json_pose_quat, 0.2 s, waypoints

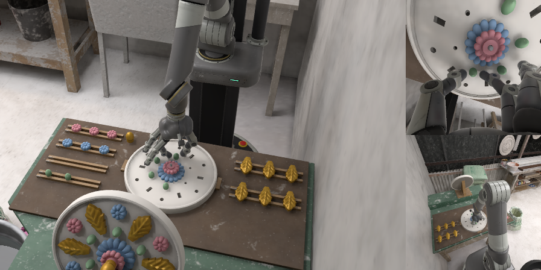R 459 -71 830, 0 0 -100, 33 -94 0, 28, tips 0 -27 176, 30 103 173, 0 24 178, -30 103 172. Camera 1484 138 1959, -70 -8 -70, -16 99 4
{"arm": {"position": [0.459, -0.071, 0.830], "rotation": [0.001, 0.986, 0.169, 0.000], "gripper": 0.028, "thumb": [0.000, -0.027, 0.176], "index": [0.030, 0.103, 0.173], "middle": [0.000, 0.024, 0.178], "ring": [-0.030, 0.103, 0.172]}}

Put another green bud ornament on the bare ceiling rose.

{"arm": {"position": [0.460, -0.075, 0.851], "rotation": [0.001, 0.984, 0.177, 0.000], "gripper": 0.030, "thumb": [0.000, -0.028, 0.176], "index": [0.030, 0.122, 0.160], "middle": [0.000, 0.026, 0.178], "ring": [-0.030, 0.121, 0.160]}}
